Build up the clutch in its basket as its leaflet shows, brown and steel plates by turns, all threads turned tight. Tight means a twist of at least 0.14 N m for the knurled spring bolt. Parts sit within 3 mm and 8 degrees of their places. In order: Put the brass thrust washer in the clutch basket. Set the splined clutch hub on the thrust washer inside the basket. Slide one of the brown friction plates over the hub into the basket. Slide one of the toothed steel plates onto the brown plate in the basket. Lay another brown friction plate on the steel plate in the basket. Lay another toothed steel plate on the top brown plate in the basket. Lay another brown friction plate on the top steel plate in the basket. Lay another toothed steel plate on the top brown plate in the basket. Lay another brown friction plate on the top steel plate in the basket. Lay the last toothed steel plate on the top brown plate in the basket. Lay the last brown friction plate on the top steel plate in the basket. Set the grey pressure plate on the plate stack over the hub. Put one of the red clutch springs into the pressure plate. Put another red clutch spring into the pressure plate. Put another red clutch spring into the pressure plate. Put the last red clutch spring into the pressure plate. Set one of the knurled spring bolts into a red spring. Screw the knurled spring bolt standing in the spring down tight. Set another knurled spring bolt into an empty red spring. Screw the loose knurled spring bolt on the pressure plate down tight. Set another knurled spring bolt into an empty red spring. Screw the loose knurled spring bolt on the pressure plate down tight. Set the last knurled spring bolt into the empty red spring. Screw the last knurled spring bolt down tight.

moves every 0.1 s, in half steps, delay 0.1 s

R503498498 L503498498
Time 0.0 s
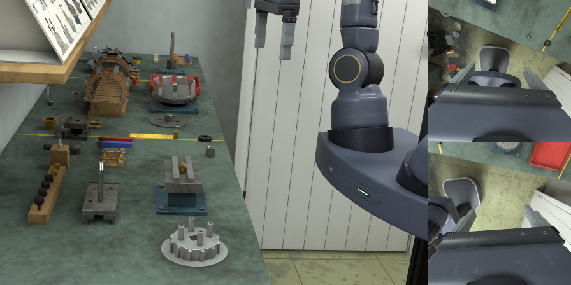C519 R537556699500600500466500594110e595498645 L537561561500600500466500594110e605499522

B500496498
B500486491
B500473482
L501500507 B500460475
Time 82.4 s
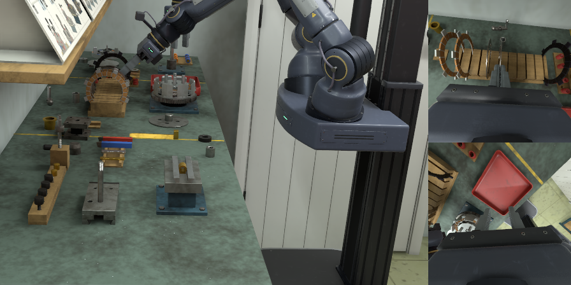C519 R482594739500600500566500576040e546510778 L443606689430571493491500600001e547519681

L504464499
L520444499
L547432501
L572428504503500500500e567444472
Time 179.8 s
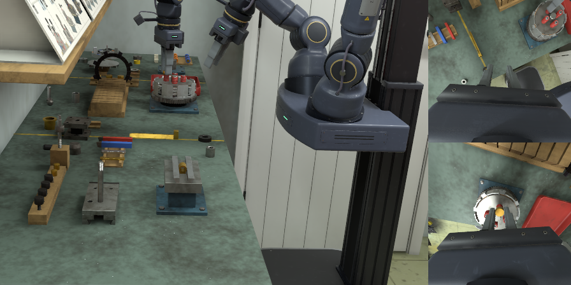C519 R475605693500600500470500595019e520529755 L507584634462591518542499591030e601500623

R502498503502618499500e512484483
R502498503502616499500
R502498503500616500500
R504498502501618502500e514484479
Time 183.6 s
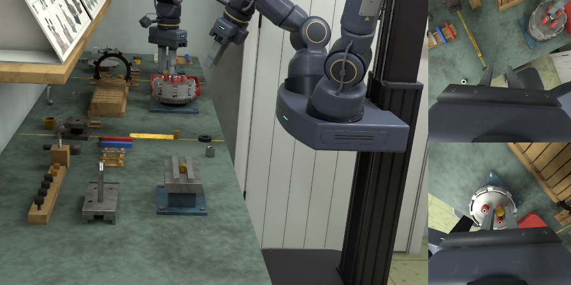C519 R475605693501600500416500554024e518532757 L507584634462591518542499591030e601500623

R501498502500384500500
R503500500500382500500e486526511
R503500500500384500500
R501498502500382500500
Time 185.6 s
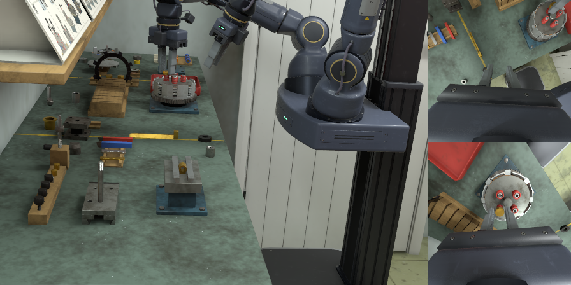C519 R475605693500600501581500441024e510548763 L507584634462591518542499591030e601500623

hold
R502500503500514500500
R501500502498558501500
R501500502500598500500e504490499
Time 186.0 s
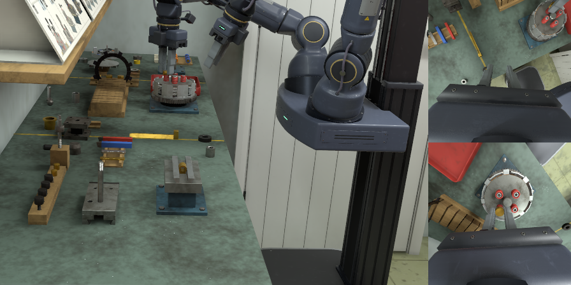C519 R475605693500600501574500433019e510548763 L507584634462591518542499591030e601500623

R501500502500614500500
R501498502500616500500
R501498502500616500500
R501500502501618502500e508482494
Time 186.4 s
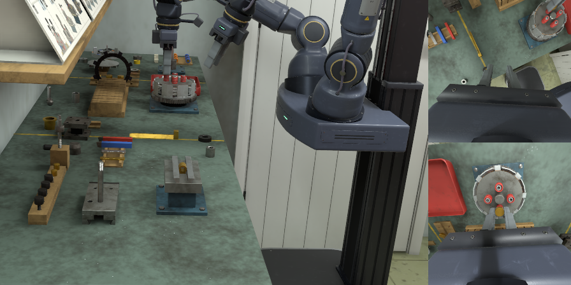C519 R475605693501600500500500400019e512544762 L507584634462591518542499591030e601500623

R501500502501616502500
R501500502500616500500
R501500502500618500500e508482491
R501500502501618502500
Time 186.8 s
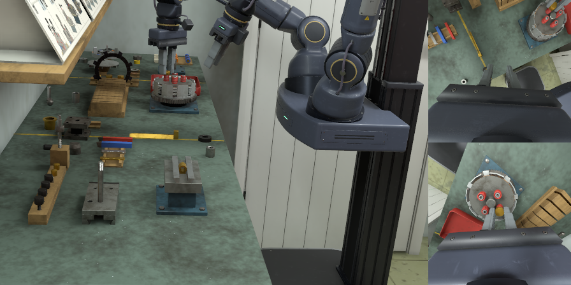C519 R475605693500600500423500436019e514539761 L507584634462591518542499591030e601499623

R501500502501616502500
R501500502500618500500e510482490
R501500502500618500500
R501500502501616502500
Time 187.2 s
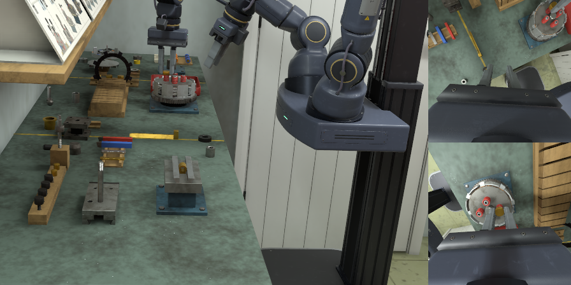C519 R475605693500600500400500507019e516535759 L507584634462591518542499591030e601499623

R501500502501618502500e512482486 L501498502
R501500502500616500500
R501500502501614502500
R501500502501618502500
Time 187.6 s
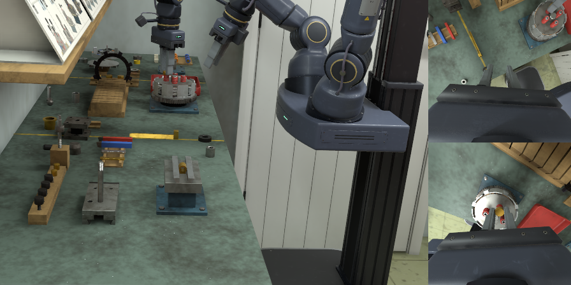C519 R475605693500600500450500587019e519531756 L507584634462591518542499591030e601500623

R501500502501616502500e512484486
R501500502501616502500
R501500502501618502500
R501500502501616502500
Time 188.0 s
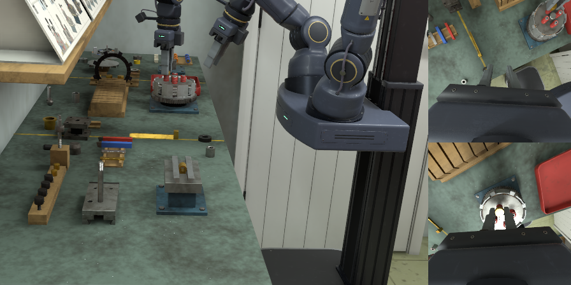C519 R475605693500600500535500594019e522526752 L507584634462591518542500591030e601499623

R501500502500616500500e512488483
R501500502500616500500
R501500502500616500500
R501500502501618502500e512488480
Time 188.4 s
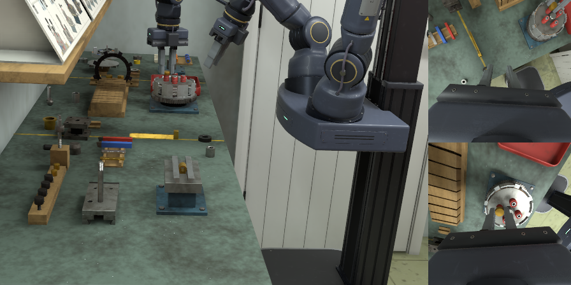C519 R475605693501600500594499534019e525523748 L507584634462591518542499591030e601500623

R501500502501616502500
R501500502500610500500
R501500502500586500500
R501500502500558500500
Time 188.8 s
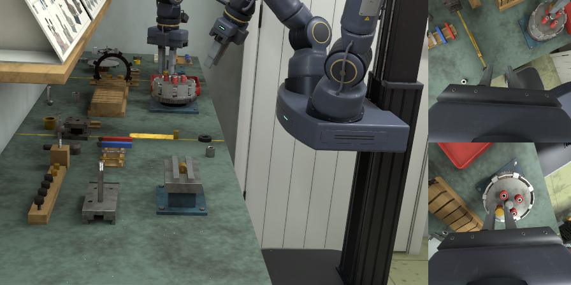C519 R475605693500600500589500455019e528520744 L507584634462591518542499591030e601500623

R501500502500530500500
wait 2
R501500502500500500510
R501500502500500500505
hold
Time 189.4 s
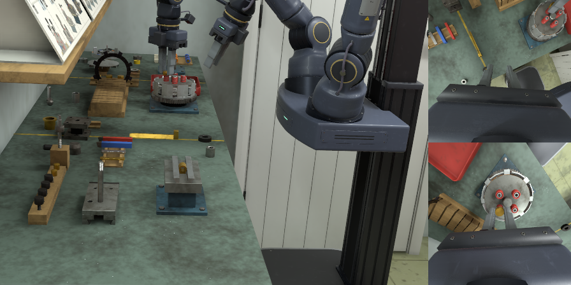C519 R475605693500600500579500439019e530519742 L507584634462591518542499591030e601500623

hold
hold
hold
R503498500500488500500
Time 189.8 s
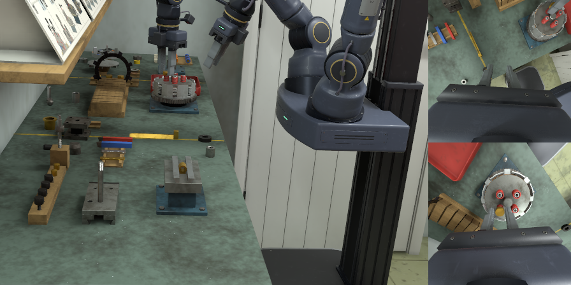C519 R475606693500600500579500439024e530519742 L507584634462591518542499591030e601500623

R503498500500446500500
R501498502500410500500
R502498503500394500500
R501498502500400500500
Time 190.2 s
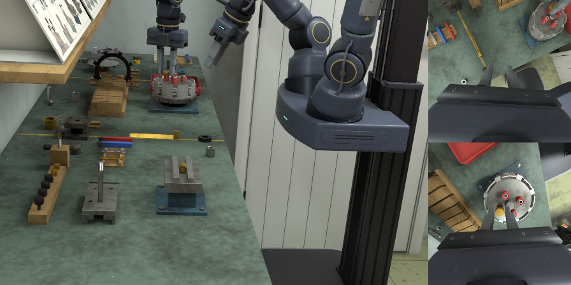C519 R475605693500600501598500481024e528520744 L507584634462591518542499591030e601500623

R503498500500420500500
R501498502500448500500
R501498502500474500500
hold
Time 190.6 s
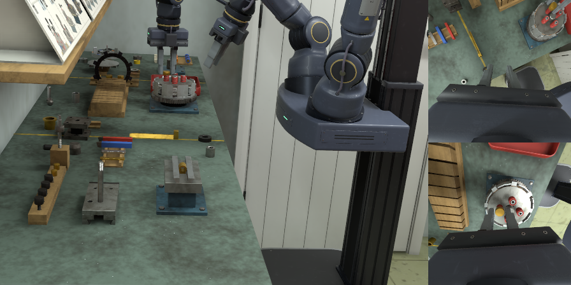C519 R475605693500600501595500532024e527522746 L507584634462591518542499591030e601500623

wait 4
R502500503
hold
R502498503
hold
hold
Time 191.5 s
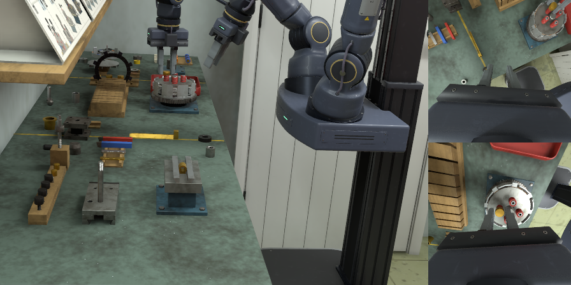C519 R475605693500600501594500533024e526522747 L507584634462591518542499591030e601500623

R503500500500500500476
hold
R501498502
hold
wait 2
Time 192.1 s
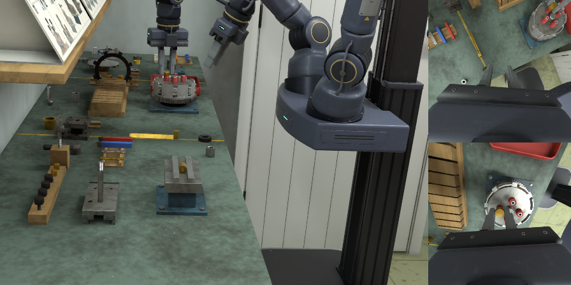C519 R475605693500600501594499533020e526522747 L507584634462591518542499591030e601500623

R501498502500506500500
R501498502498530501500
R501498502498552501500
R503498500500560500500
R503498500500560500500e504496492
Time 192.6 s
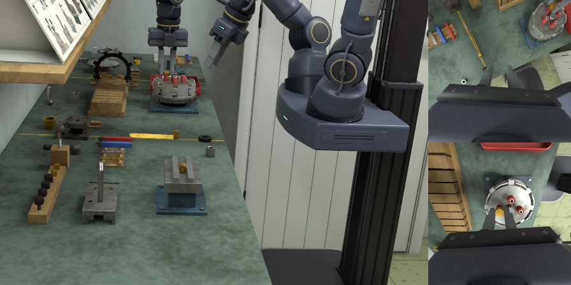C519 R475605693500600500599500514020e527521746 L507584634462591518542499591030e601500623

R501498502500560500500
R501498502500562500500
R501498502501560502500
R501498502501556502500
